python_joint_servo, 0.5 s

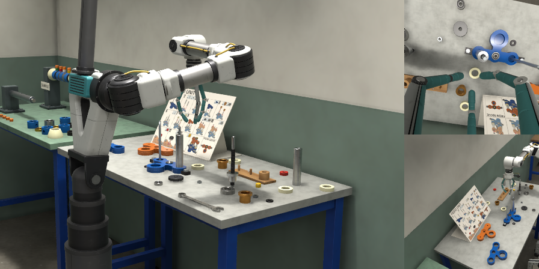R joints 109 19 -85 111 106 -94 23, 493 64 209, 0 0 -100, 33 94 0, 38, tips 0 -25 199, 22 13 199, -22 13 200. Torso joints 285. Base. Camera -880 -1846 644, 58 79 -21, 80 -59 1
arm.servo_j([1.907, 0.329, -1.479, 1.936, 1.844, -1.646, 0.394])
arm.gripper.move(0.038)
arm.move_thumb(0.000, -0.025, 0.199)
arm.move_index(0.022, 0.013, 0.199)
arm.move_middle(-0.022, 0.013, 0.200)
torso.move(0.285)
base.move(0.000, 0.000, 0.000)

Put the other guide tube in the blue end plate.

arm.servo_j([1.909, 0.319, -1.479, 1.931, 1.846, -1.647, 0.399])
arm.move_thumb(0.000, -0.026, 0.199)
base.move(0.015, -0.006, 0.000)
